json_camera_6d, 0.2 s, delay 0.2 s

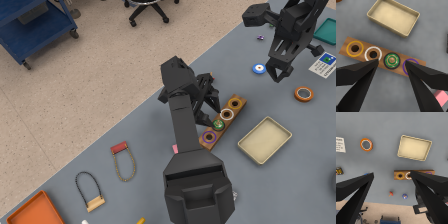R 272 -103 606, 12 52 85, -59 72 -36, 66. L 129 16 716, 58 59 56, -40 81 -44, 48. Camera 1541, -14 -53 -84
{"right": {"position": [0.272, -0.103, 0.606], "rotation": [0.797, 0.457, -0.395, -0.592, 0.722, -0.359], "gripper": 0.066}, "left": {"position": [0.129, 0.016, 0.716], "rotation": [0.712, -0.031, -0.701, -0.397, 0.805, -0.440], "gripper": 0.048}}

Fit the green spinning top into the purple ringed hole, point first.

{"right": {"position": [0.272, -0.103, 0.606], "rotation": [0.797, 0.457, -0.394, -0.591, 0.722, -0.359], "gripper": 0.066}, "left": {"position": [0.138, 0.028, 0.731], "rotation": [0.718, -0.021, -0.696, -0.398, 0.808, -0.434], "gripper": 0.048}}
